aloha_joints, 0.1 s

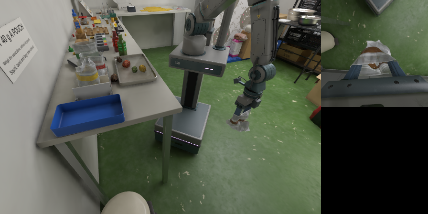R joints -43 48 3 108 -6 25 -3, 402 346 738, 0 0 -100, -81 59 0, 66. Torso joints 485. Base. Camera 1029 191 1236, -69 -30 -66, -40 92 0
[-0.745, 0.829, 0.060, 1.883, -0.106, 0.429, -0.058, 0.60, 0.485, 0.000, 0.000, 0.000]

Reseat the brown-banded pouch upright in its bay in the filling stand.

[-0.745, 0.831, 0.060, 1.883, -0.106, 0.427, -0.057, 0.61, 0.493, 0.000, 0.000, 0.000]
